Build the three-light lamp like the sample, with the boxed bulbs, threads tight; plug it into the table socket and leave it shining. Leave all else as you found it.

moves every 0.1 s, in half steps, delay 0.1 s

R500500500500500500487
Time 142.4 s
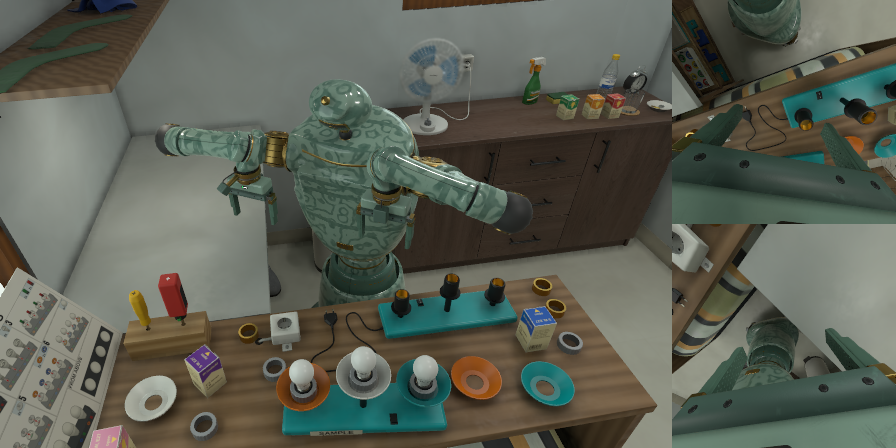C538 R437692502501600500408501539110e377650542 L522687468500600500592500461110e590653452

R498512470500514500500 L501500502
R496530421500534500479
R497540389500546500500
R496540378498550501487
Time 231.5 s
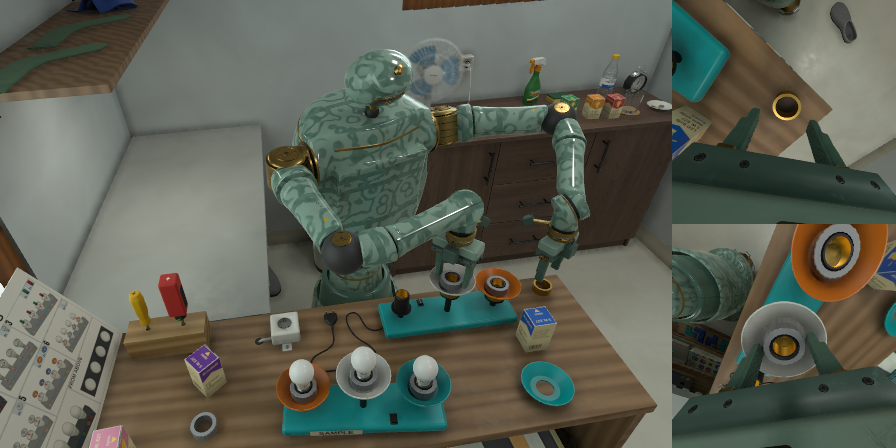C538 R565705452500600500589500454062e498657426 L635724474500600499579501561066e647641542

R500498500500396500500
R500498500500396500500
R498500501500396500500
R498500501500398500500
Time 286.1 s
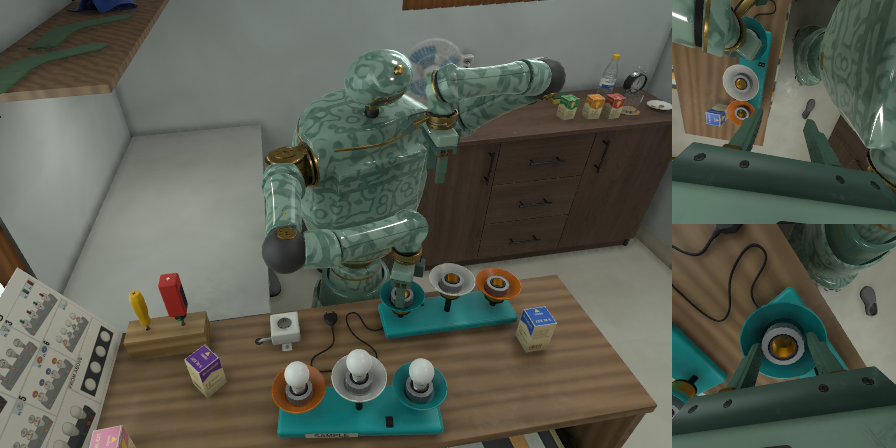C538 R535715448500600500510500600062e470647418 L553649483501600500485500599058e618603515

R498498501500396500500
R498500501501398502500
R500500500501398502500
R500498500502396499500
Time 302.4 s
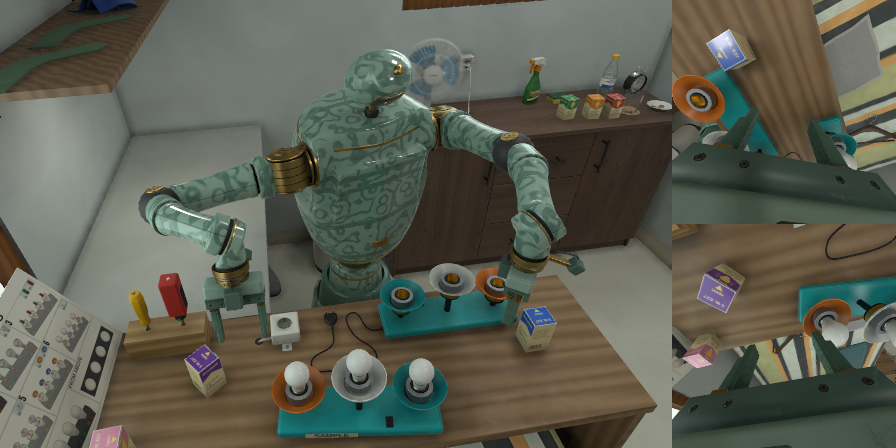C538 R441686391506595470599499515075e393651462 L585693411500600500464500407070e599636483

R387508436488500499500e488514524 L499570546500436500500
R389510436488498499500e494508514 L498552537500458500500
R386514435488498499500e497502504 L497530520500478500500
R386516435487500502500e500500496 L497514508
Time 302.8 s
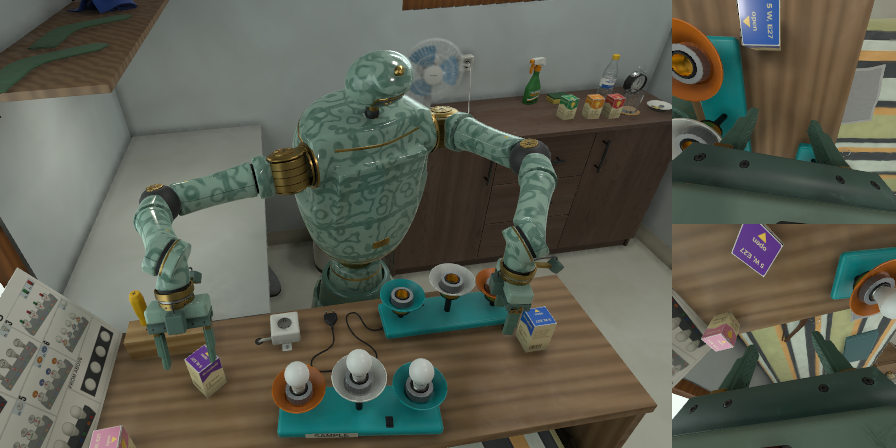C538 R417688377508592463599498517075e391653465 L585704418501600499497499400070e610641487

R389520436487500502500e508498485
R390526437488498499500e512496476
R393538440488498499500
R399552442489500501500
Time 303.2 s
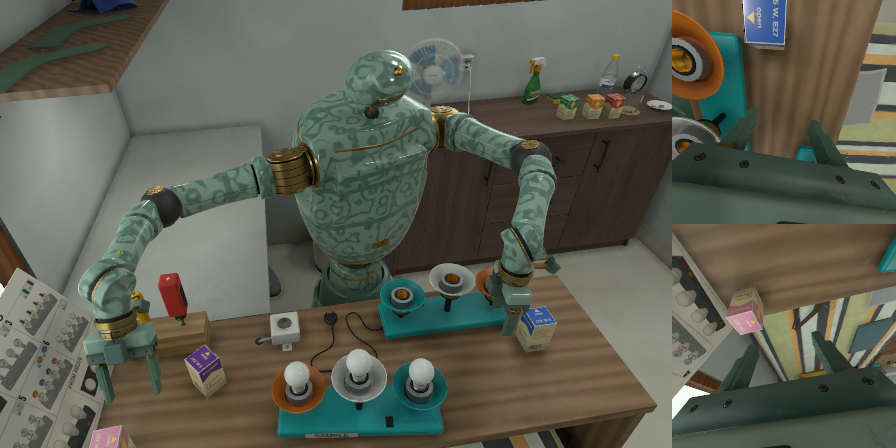C538 R394694363510589456598498518075e394652459 L585705418500600499498499400070e610641487

R419556456489500501500
R452556475492500502500
R478542491
R491520500
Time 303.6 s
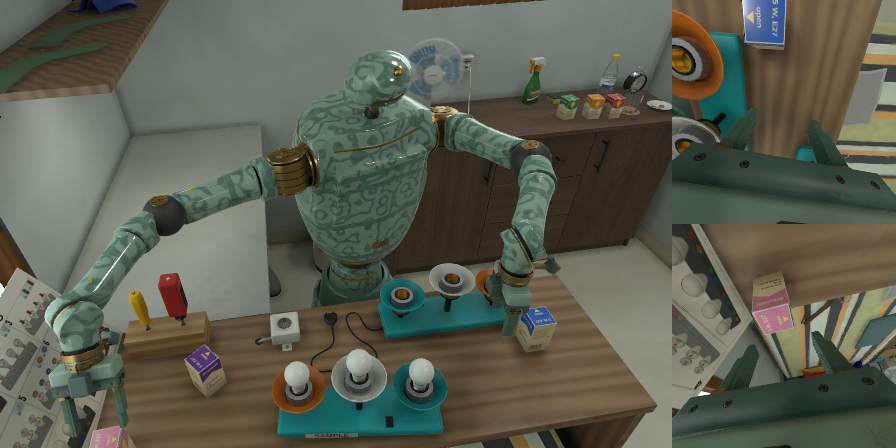C538 R383706356510587451598499519075e399651452 L585705418500600500498500400070e610641487

R498504501
hold
hold
hold
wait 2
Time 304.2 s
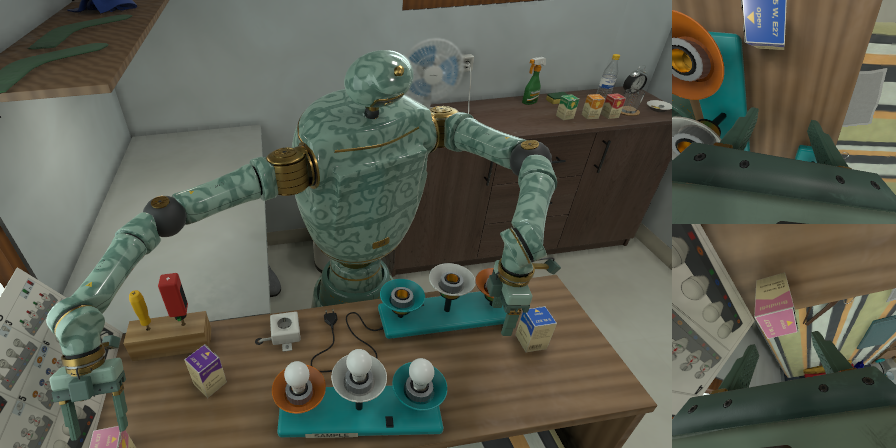C538 R382706356510587451598499518075e398651452 L585705418500600500498500400070e610641487

R503500501
hold
R501500502
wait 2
R497530499498498501493
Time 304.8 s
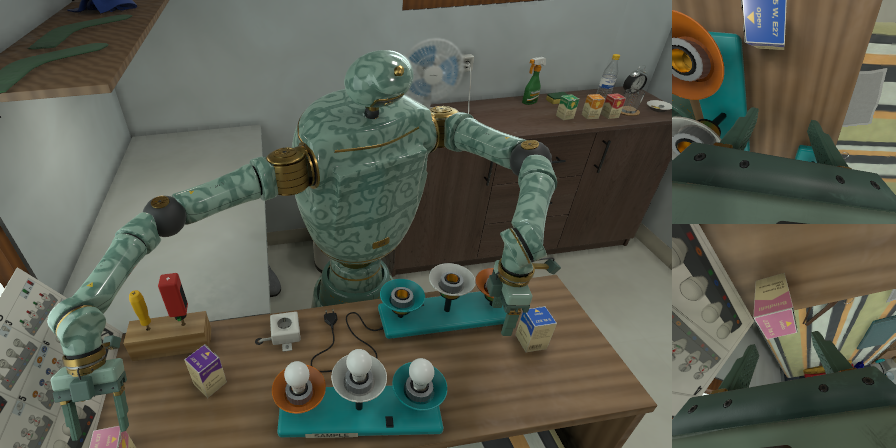C538 R383707356510587451598499518075e398652452 L585705418500600500497500400070e610641487

R494558496498498501491
R492562497
R497550499
R498532501
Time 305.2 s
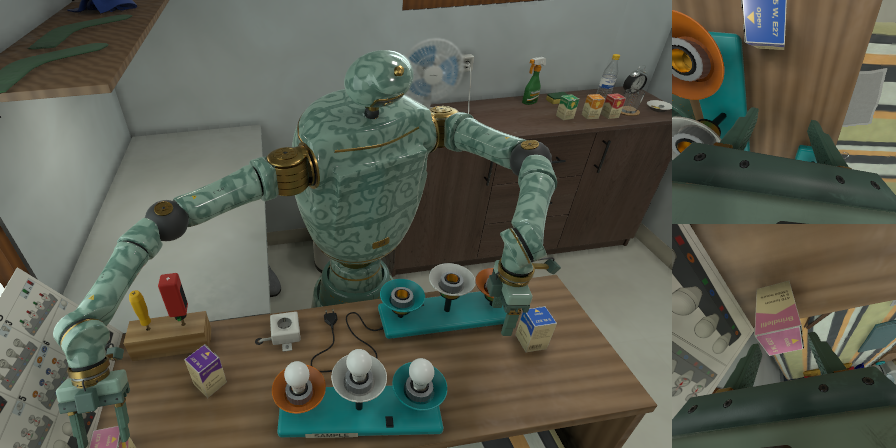C538 R382718356510586451598500519066e401654449 L585705418500600500497500400070e610641487

R501516502
hold
hold
hold
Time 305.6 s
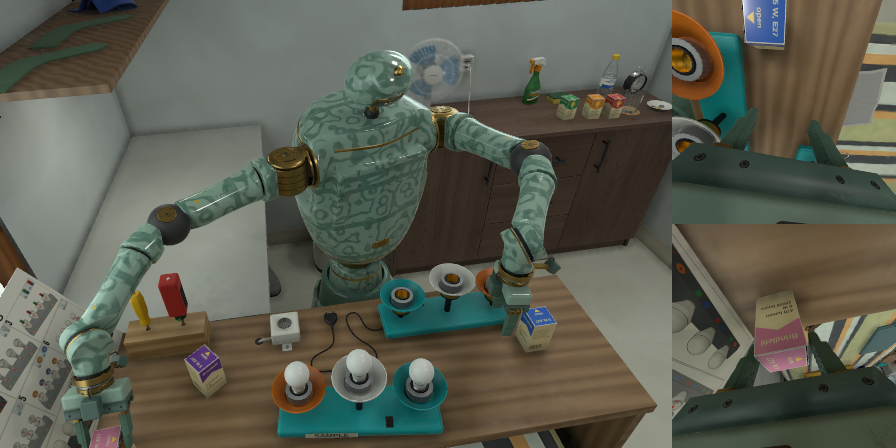C538 R382721356510586451598500519066e402654448 L585705418500600500498500400070e610641487

R500498500500500500487
hold
hold
hold
hold
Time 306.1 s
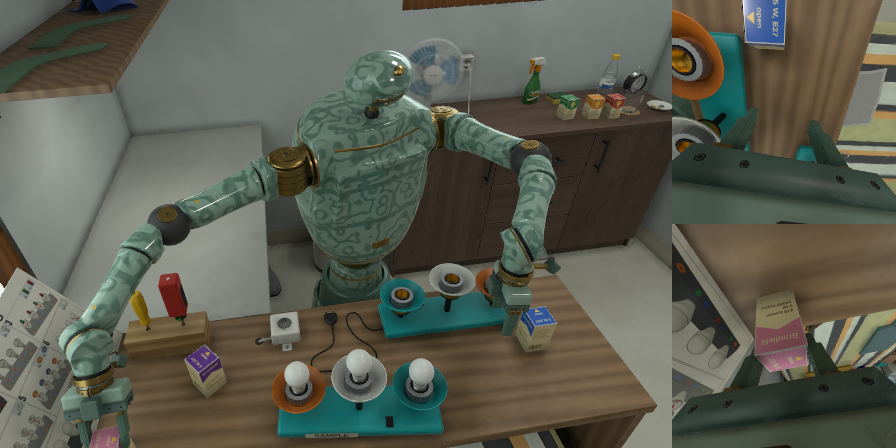C538 R382721356510586451598500519055e402654448 L585705418500600500498500400070e610641487

hold
R500452500 L541480524
R500406500 L579462545
R502384504500500500497 L595450555501500502500
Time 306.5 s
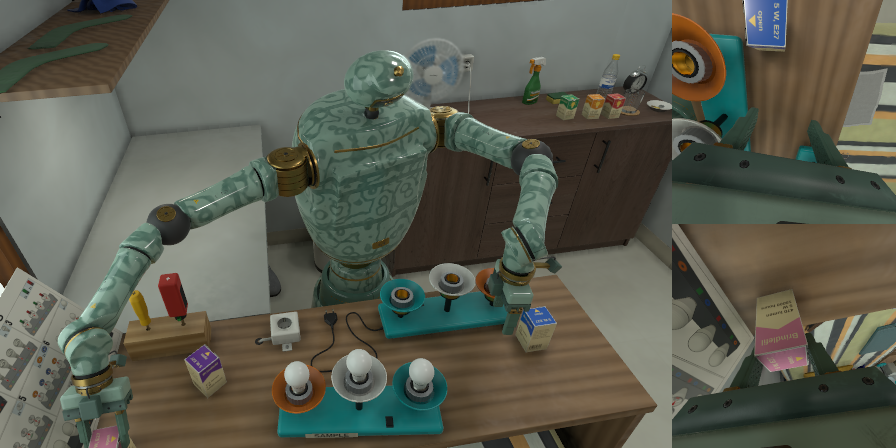C538 R381715355510586451598500519055e400652450 L590702421501600500498500400070e617638492

R499386503 L594450553
R497392499 L591450550
R501392497 L591454550500500500500
R517394485498500501500 L594470553
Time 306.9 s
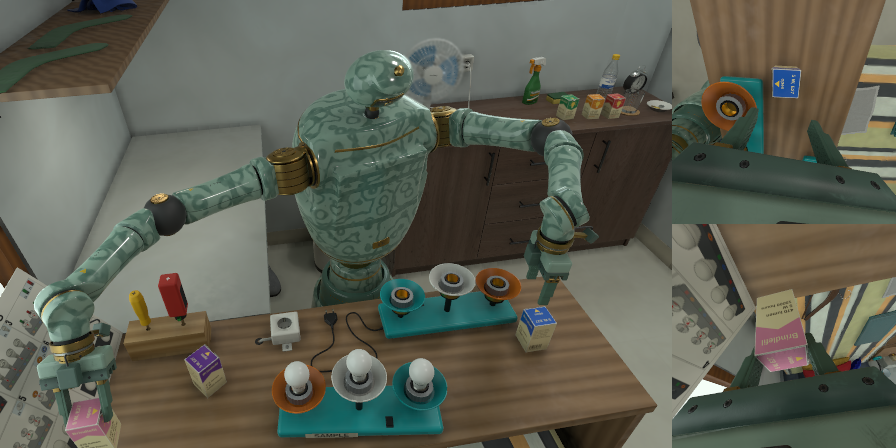C538 R381690356510587451598500519054e400649451 L611692432500600500498500400070e629632506

R536402470 L591492550
R567420464501502502500 L558520531
R594436468500504500500 L523540511
R610450482500504500500 L505530502
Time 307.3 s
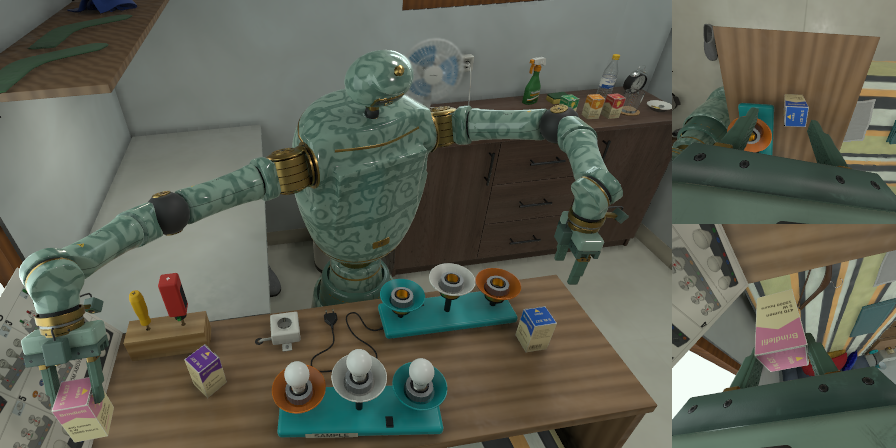C538 R392671350509586451598500518054e405643444 L626692441500600500498500400070e635634514

R619460496500504500500 L501508502
R622468505e502490499 Le502500499
R623474512500502500500
R623478516
